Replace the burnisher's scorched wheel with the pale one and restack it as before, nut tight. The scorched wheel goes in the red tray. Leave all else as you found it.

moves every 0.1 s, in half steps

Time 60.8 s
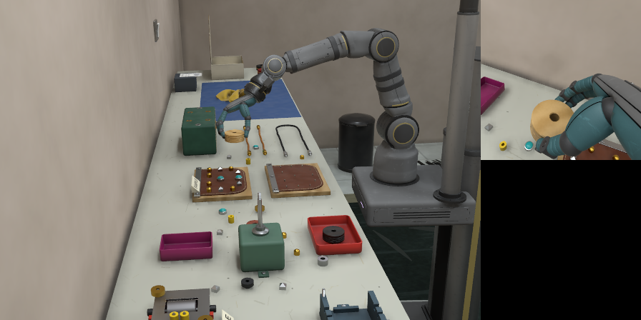C521 R492621611496586449400500508047t512509605i520569605m505569605e596572651

B490547500
B488555500
B487560499
B486564499
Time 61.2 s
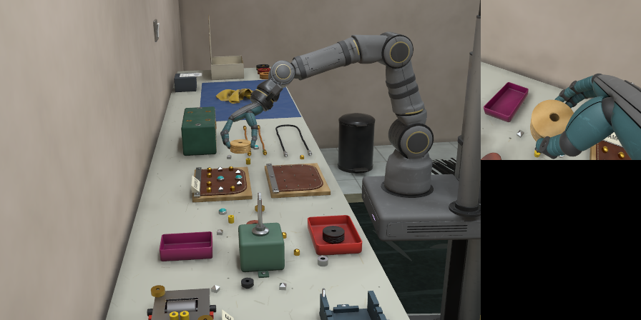C521 R496621589496586449400500508047t512509605i520569605m505569605e601572628

B486566500
B486566500
B486564500
B487559499
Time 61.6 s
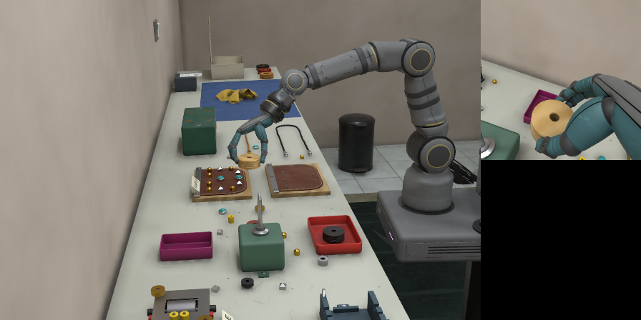C521 R502621561496586449400500508047t512509605i520569605m505569605e606572600

B488553500
B490545500
B492536500
B495526500
